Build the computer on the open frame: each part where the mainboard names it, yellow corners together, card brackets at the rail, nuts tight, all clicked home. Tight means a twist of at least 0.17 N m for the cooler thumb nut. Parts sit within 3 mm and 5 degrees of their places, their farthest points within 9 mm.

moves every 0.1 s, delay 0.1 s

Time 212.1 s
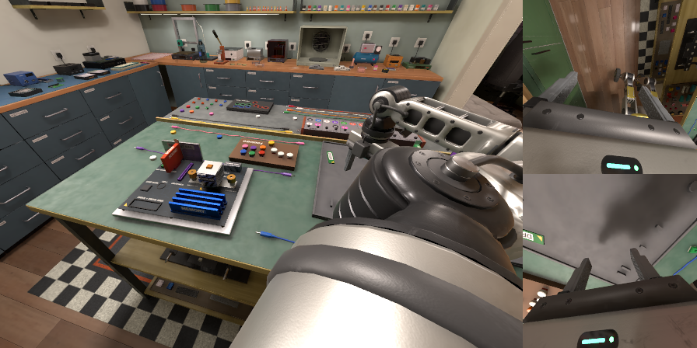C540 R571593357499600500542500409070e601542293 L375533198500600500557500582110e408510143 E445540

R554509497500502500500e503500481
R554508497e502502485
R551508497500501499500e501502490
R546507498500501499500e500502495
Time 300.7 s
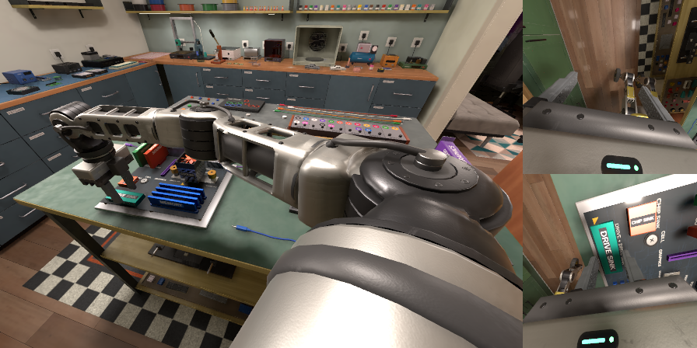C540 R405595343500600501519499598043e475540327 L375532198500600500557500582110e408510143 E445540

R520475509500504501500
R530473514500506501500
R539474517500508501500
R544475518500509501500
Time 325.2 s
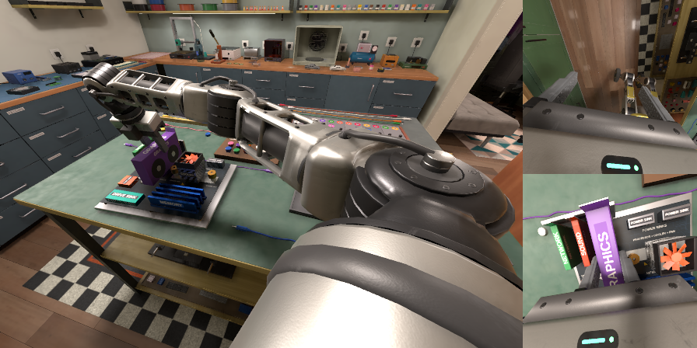C540 R420581375506595530598500481034e485534336 L375532198500600500557500582110e408509143 E445540

R500509499
R501515500
R501522500
R501528500
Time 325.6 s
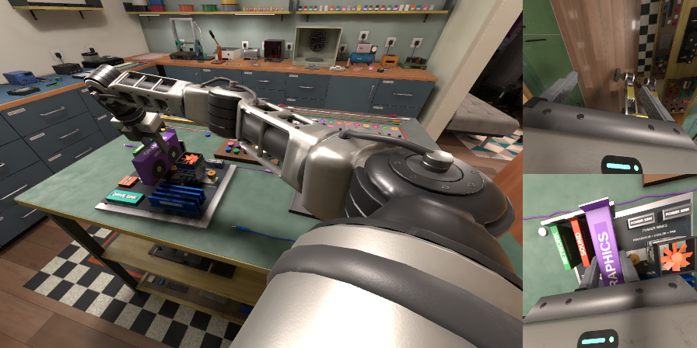C540 R420581376505595531598501481034e485535337 L375532198500600500557500582110e408509144 E445540

R501533500
R501535501
hold
hold
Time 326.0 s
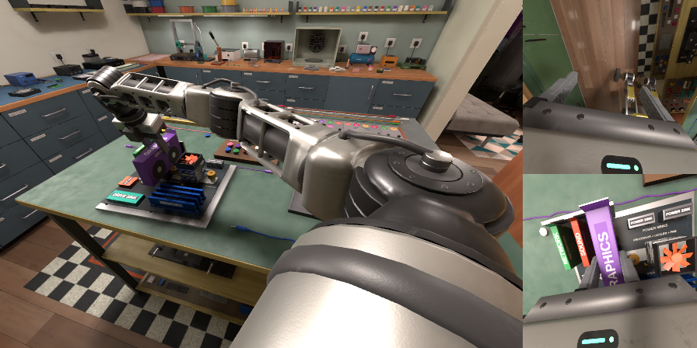C540 R419581377504595531598502481034e485535338 L375533198500600501557500582110e407510144 E445540

R500521500
R500508500
R500500500
R501495500
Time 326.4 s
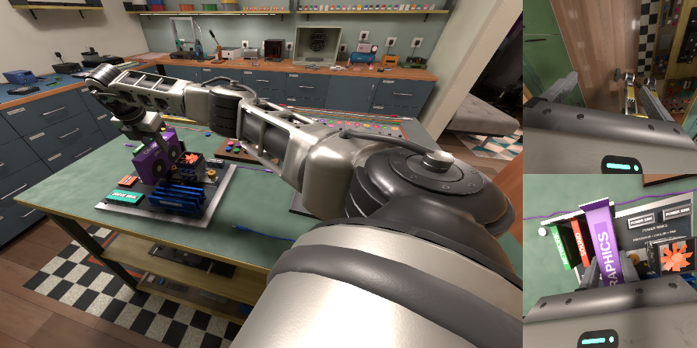C540 R420580376505595530598501481034e486535337 L375532198500600500557500582110e408509143 E445540

R501493500
hold
hold
hold
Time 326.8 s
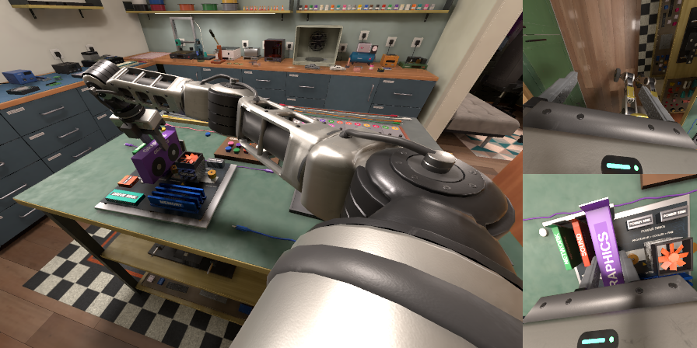C540 R420579376506595530598500481034e485534337 L375532198500600500557500582110e408509143 E445540

R498499499
R497499498
R497500499
R499501500
R500503500
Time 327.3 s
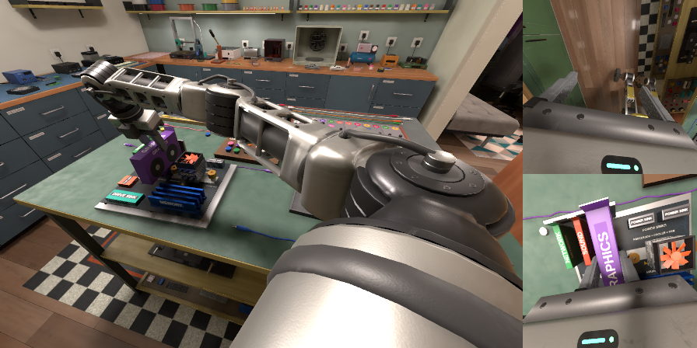C540 R419579375506595530598500481034e484534336 L375532198500600500557500582110e409509143 E445540

R500505500
R500507500
R501510499
R501516500
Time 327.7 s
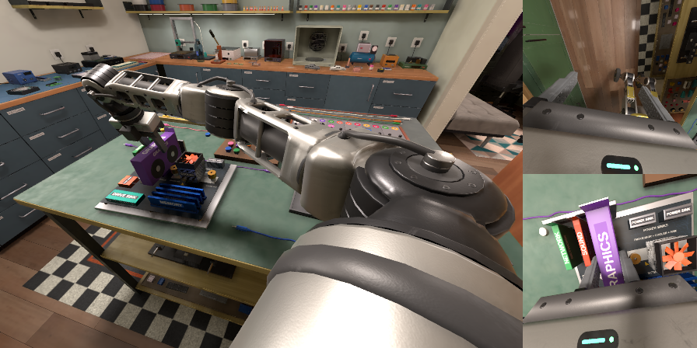C540 R419581376506595531598500481034e484534336 L375532198500600500557500582110e408509143 E445540

R501522500
R501528500
R501533501
R501535501
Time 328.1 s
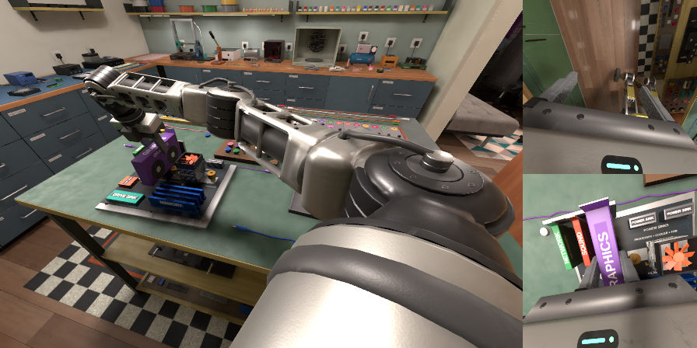C540 R419581376504595531598502481034e484535337 L375533198500600500557500582110e408510144 E445540

hold
hold
R501521501
R500508501
R501500500
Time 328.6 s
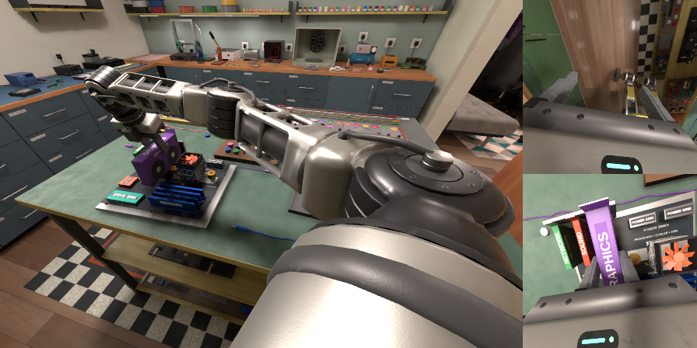C540 R419581376504595531598502481034e484535337 L375533198500600500557500582110e408510144 E445540

R501495500
R501494500
hold
hold
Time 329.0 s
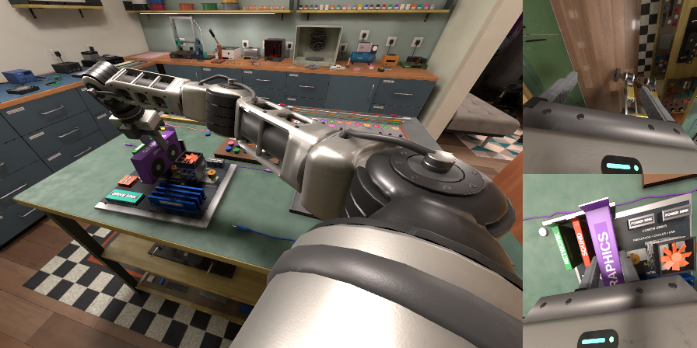C540 R420579376506595530598500481034e484534336 L375532198500600500557500582110e408509143 E445540

hold
R501495500
R501492501
R501494503
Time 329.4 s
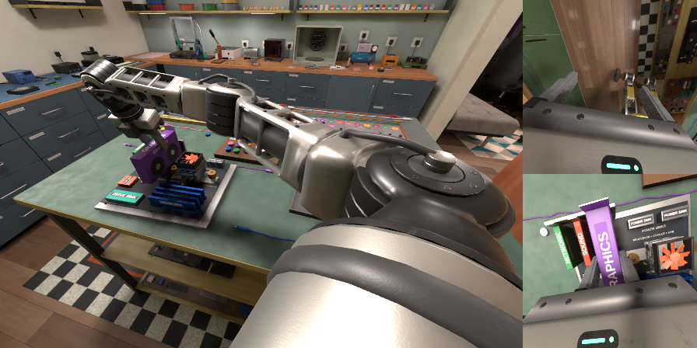C540 R420578376506595530598500481034e485533336 L375532198500600500557500582110e408509143 E445540

R501499503
hold
hold
hold
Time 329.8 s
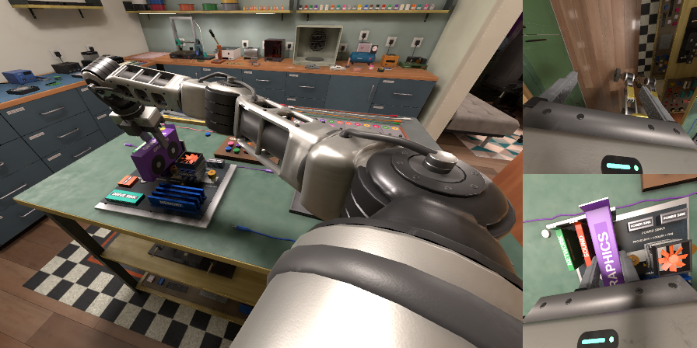C540 R420578377506595530598500481034e484533336 L375532198500600500557500582110e408509143 E445540

R500502500
R500506500
R500507500
R500506500
R500506500
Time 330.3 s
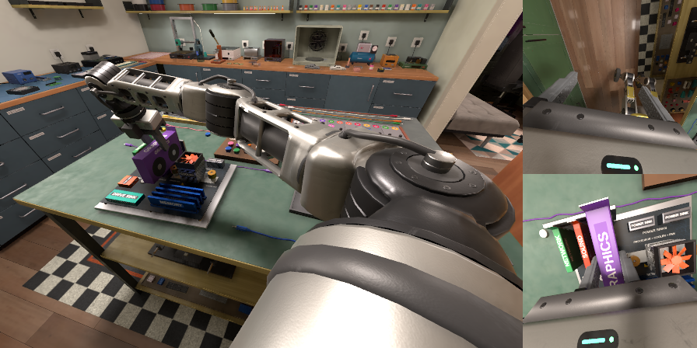C540 R420580377506595530598500481034e484534336 L375532198500600500557500582110e408509143 E445540

R500508500
R500510500
R500515500
R501521501
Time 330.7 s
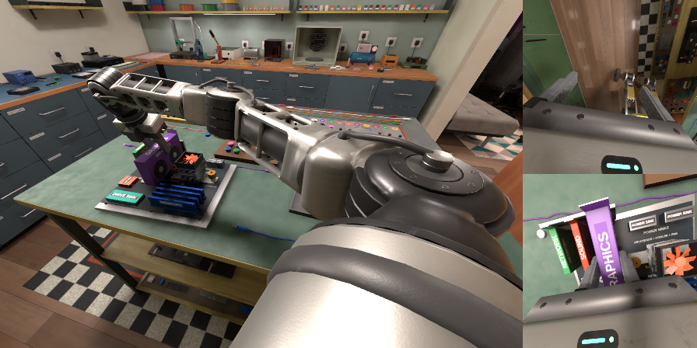C540 R420582377506595531598500481034e484535336 L375532198500600500557500582110e408509143 E445540

R501526501
R501527502
hold
R501527501
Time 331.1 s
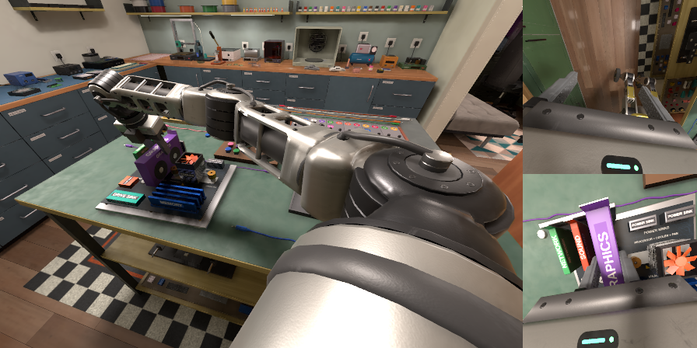C540 R419583378506595532598501481034e484536337 L375533198500600500557500582110e408510144 E445540

hold
R501525501
R500514501
R500503500
R500500500
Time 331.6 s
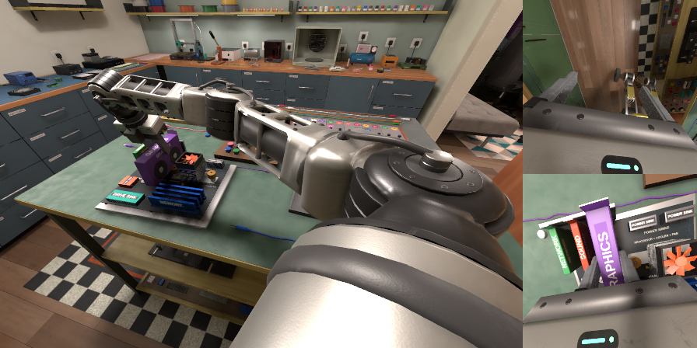C540 R420583377506595532598501481034e484535336 L375533198500600500557500582110e408510144 E445540

R500500500498499500510
R500500500498499500507
R500498500
R500487500
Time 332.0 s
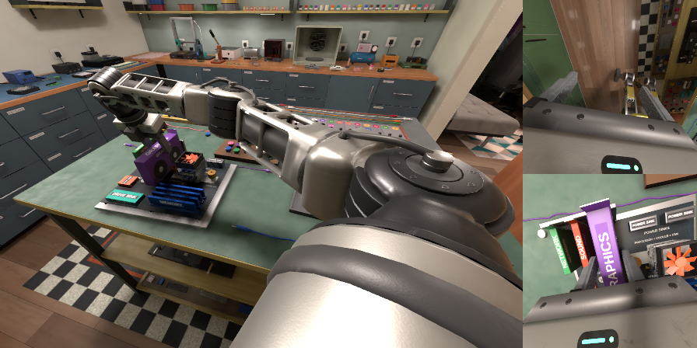C540 R420582377505595531598501481041e485535336 L375532198500600500557500582110e408509143 E445540

R500475499
R502469496
R504471493
R509476486
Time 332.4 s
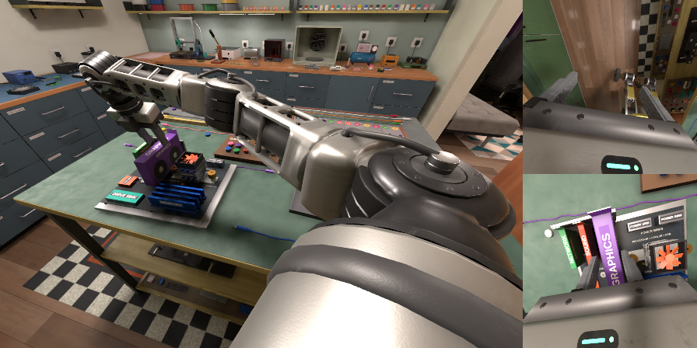C540 R420573376505595530598500482041e485531336 L375532198500600500557500582110e408509143 E445540

R513480478500500500519
R516483474
R516485474
R513488480e514494507
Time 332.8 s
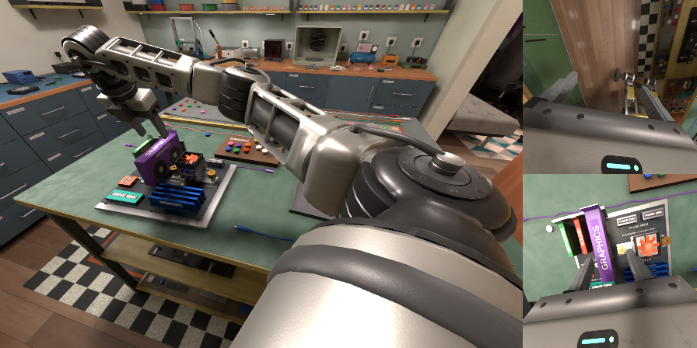C540 R425564368505595530598501482060e492528341 L375532198500600500557500582110e408509143 E445540

R508492487e509492504
R504496494
hold
hold
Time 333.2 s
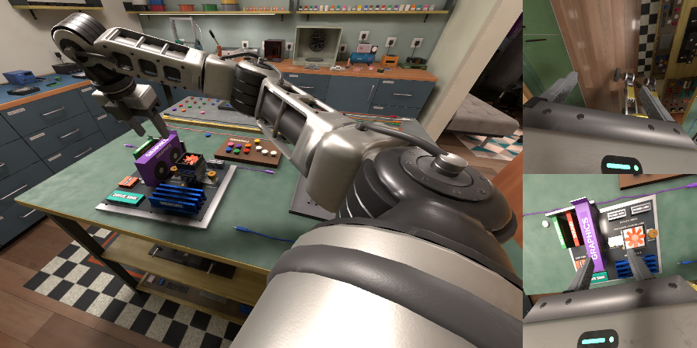C540 R429561362505595530598501482060e496527343 L375533198500600500557500582110e408510143 E445540

hold
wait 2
R499500500
hold
R499500499
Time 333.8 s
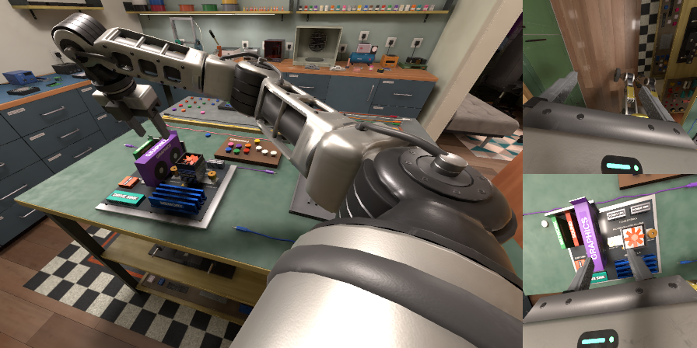C540 R429561362505595530598500481060e496527343 L375533198500600500557500582110e408510143 E445540

hold
hold
hold
hold
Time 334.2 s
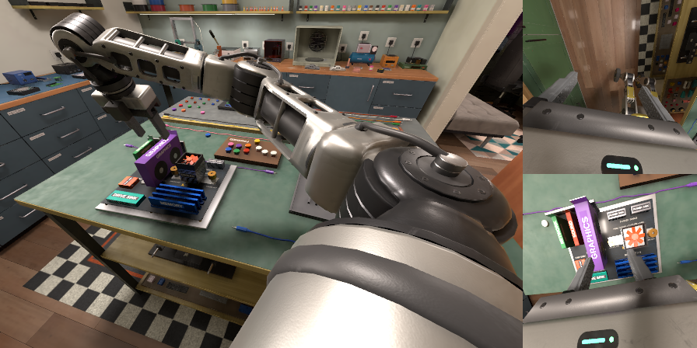C540 R429561362505595530598500481060e496527343 L375533198500600500557500582110e408510143 E445540

hold
hold
hold
hold
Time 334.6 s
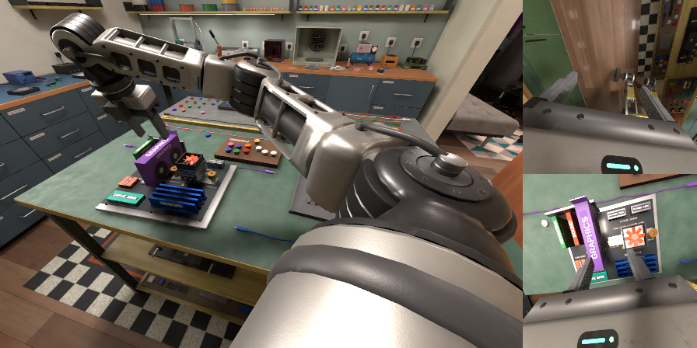C540 R429561362505595530598500481060e496527343 L375533198500600500557500582110e408510143 E445540

hold
hold
hold
hold
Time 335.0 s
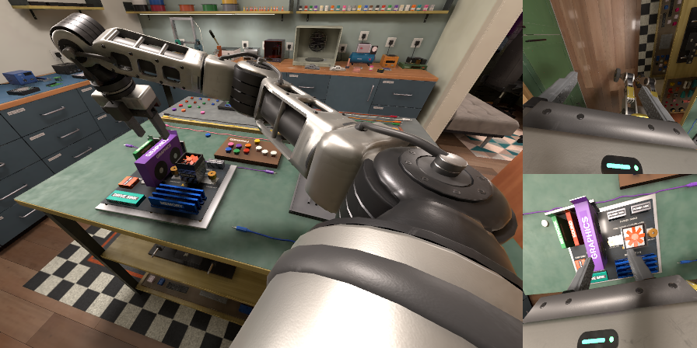C540 R429561362505595530598500481060e496527343 L375533198500600500557500582110e408510143 E445540

done
